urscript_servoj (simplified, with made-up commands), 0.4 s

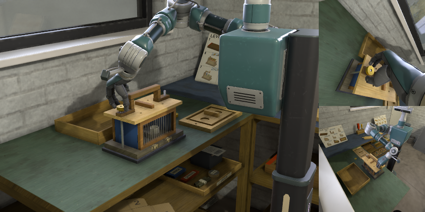R joints 107 3 -108 103 72 -94 110, 480 87 1043, -5 -21 -98, 97 -25 1, 38, tips 15 20 125, 24 72 125, 6 73 125, -10 40 66, -21 39 59. Torso joints 748. Base. Camera -316 1100 1486, 50 -80 -33, -85 -53 -1
servoj([1.8716, 0.0478, -1.8923, 1.7971, 1.2641, -1.6398, 1.9172])
rq_move(155)
set_thumb([0.015, 0.020, 0.125])
set_index([0.024, 0.072, 0.125])
set_middle([0.006, 0.073, 0.125])
set_ring([-0.010, 0.040, 0.066])
set_little([-0.021, 0.039, 0.059])
set_torso([0.748])
set_base([0.000, 0.000, 0.0000])

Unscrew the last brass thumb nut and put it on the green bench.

servoj([1.8792, 0.0955, -1.8985, 1.8644, 1.1932, -1.5550, 1.8023])
rq_move(221)
set_thumb([0.015, 0.027, 0.124])
set_index([0.024, 0.063, 0.125])
set_middle([0.006, 0.069, 0.125])
set_base([0.000, 0.000, -0.0003])
